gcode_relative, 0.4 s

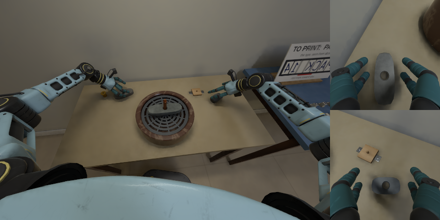R 632 -257 72, 47 39 -79, 65 -76 1, 107, tips 18 -61 131, 19 61 131, -19 61 131, -19 -61 131. L 592 332 52, 33 -51 -79, -84 -54 0, 71, tips 19 44 131, 19 -44 131, -19 -44 131, -19 44 131. Base. Head 7 56. Camera 124 9 564, 55 7 -83, 12 -99 0

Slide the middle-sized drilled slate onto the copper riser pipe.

T2 G91 G1 X1.0 Y0.7 Z-11.7 A0.0 B0.0 C0.0 S46.3
T2 M100 (thumb) 0.0 -13.2 0.0
T2 M100 (index) 0.0 12.3 0.0
T2 M100 (middle) 0.0 12.3 0.0
T2 M100 (ring) 0.0 -13.0 0.0
